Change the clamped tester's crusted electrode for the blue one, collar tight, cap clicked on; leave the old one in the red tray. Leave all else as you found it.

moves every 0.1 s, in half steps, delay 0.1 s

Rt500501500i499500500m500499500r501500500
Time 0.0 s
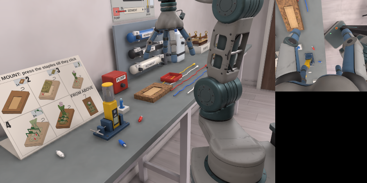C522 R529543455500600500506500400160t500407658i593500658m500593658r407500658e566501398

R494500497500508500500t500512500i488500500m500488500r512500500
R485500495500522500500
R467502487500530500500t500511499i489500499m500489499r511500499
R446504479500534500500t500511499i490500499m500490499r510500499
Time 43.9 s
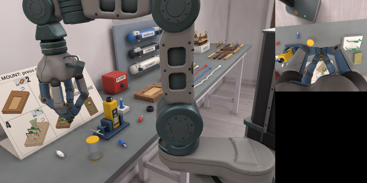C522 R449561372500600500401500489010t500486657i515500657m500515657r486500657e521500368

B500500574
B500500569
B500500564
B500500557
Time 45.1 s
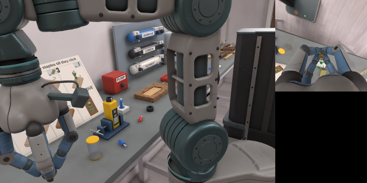C522 R457561323500600500413500451010t500486657i515500657m500515657r486500657e525500346

B460500499
B450500499
B444500500
B441500500
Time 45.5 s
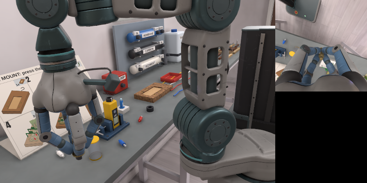C522 R468560339500600500413500451010t500486657i515500657m500515657r486500657e534500360

B441500501
B444500501
B451500500
B460500500
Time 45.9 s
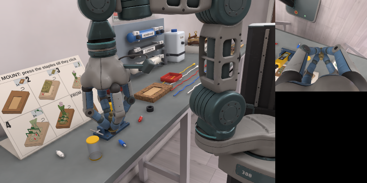C522 R482560358500600500413500451010t500486657i515500657m500515657r486500657e550500381

B472500500
B486500500
B496500498
B500500493
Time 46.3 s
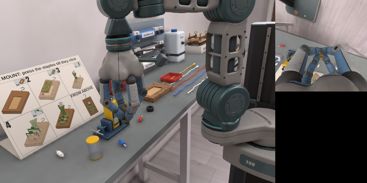C522 R489560369500600500413500451010t500486657i515500657m500515657r486500657e557500391

B501500485
B501500476
R499500501 B500500469
B500500463
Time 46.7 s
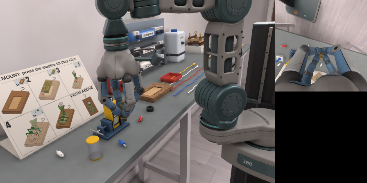C522 R487560373500600500411500455010t500486657i515500657m500515657r486500657e556500393

B500500457
B500500451
R501500501 B500500445
B500500439
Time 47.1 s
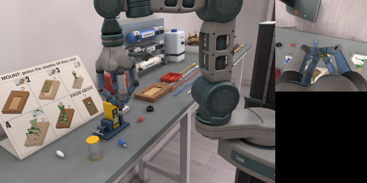C522 R483560392500600500405500469010t500486657i515500657m500515657r486500657e554500400

B500500435
R499500501 B500500431
B500500427
B500500423
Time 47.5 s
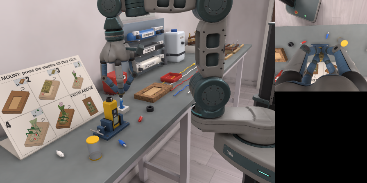C522 R482560419500600500401500489010t500486657i515500657m500515657r486500657e553500411

B500500421
Rt500509496i486500492 B500500420
B500500419
B500500418
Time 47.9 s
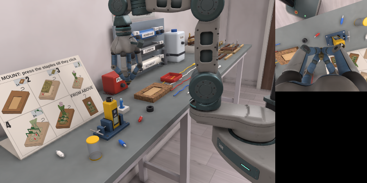C522 R487560449500600500401500514010t500486657i515500657m500515657r486500657e555500424

B500500418
B500500419
B500500420
B500500423
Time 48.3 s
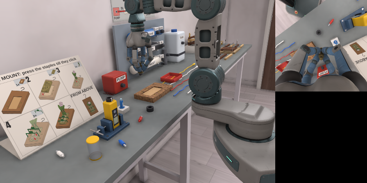C522 R501560478500600500408500538010t500486657i515500657m500515657r486500657e560500437

B500500426
B500500430
B500500434
B500500439
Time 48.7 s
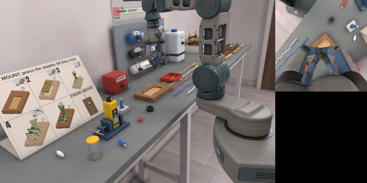C522 R516560499500600500417500556010t500486657i515500657m500515657r486500657e567500448

B500500444
B500500450
B500500456
R499500499 B500500463
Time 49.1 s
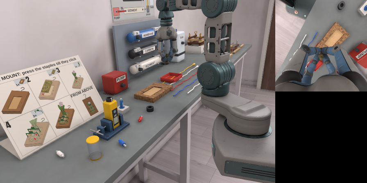C522 R535560515500600500429500571010t500486657i515500657m500515657r486500657e575500454

B500500470
B500500477
B500500484
R499500499 B500500492
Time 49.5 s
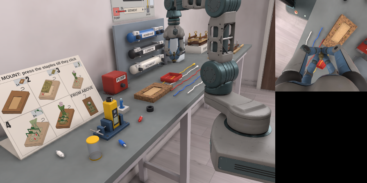C522 R544560521500600500436500577010t500486657i515500657m500515657r486500657e579500458

hold
hold
hold
R501502507500486500500 B500500500
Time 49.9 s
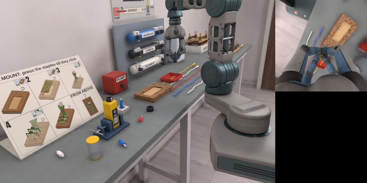C522 R545561521500600500436500577010t500486657i515500657m500515657r486500657e580500458

R501506516500470500500
R502510528500464500500
R501516543500464500500
R503522560500466500500
